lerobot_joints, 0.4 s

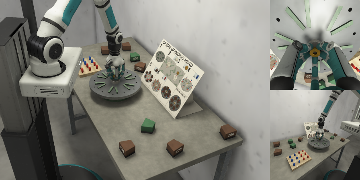R joints -57 42 117 0 22 -49, 306 379 113, 0 0 -100, -26 96 0, 25, tips 0 -21 146, 19 -6 147, 12 16 147, -12 16 146, -19 -6 147. Torso joints 822. Base. Camera 475 -1098 1082, -3 81 -58, 100 5 2
{"j1.pos": -56.9, "j2.pos": 41.6, "j3.pos": 116.6, "j4.pos": 0.3, "j5.pos": 21.9, "j6.pos": -48.6, "grip.pos": 16, "thumb_x.pos": 0.0, "thumb_y.pos": -20.6, "thumb_z.pos": 146.3, "index_x.pos": 19.2, "index_y.pos": -6.4, "index_z.pos": 146.7, "middle_x.pos": 12.2, "middle_y.pos": 16.2, "middle_z.pos": 146.7, "ring_x.pos": -12.0, "ring_y.pos": 16.0, "ring_z.pos": 146.4, "little_x.pos": -19.0, "little_y.pos": -6.3, "little_z.pos": 146.8, "t1.pos": 822.0, "forward.pos": 0.0, "left.pos": 0.0, "turn_left.pos": 0.0}

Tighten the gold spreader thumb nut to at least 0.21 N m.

{"j1.pos": -56.8, "j2.pos": 41.7, "j3.pos": 116.5, "j4.pos": 0.7, "j5.pos": 21.9, "j6.pos": -0.3, "grip.pos": 6, "thumb_x.pos": 0.0, "thumb_y.pos": -11.8, "thumb_z.pos": 141.8, "index_x.pos": 6.3, "index_y.pos": -1.8, "index_z.pos": 139.9, "middle_x.pos": 3.6, "middle_y.pos": 6.3, "middle_z.pos": 140.1, "ring_x.pos": -4.6, "ring_y.pos": 6.6, "ring_z.pos": 140.7, "little_x.pos": -6.0, "little_y.pos": -3.8, "little_z.pos": 140.7, "t1.pos": 822.0, "forward.pos": 0.0, "left.pos": -0.1, "turn_left.pos": 0.0}
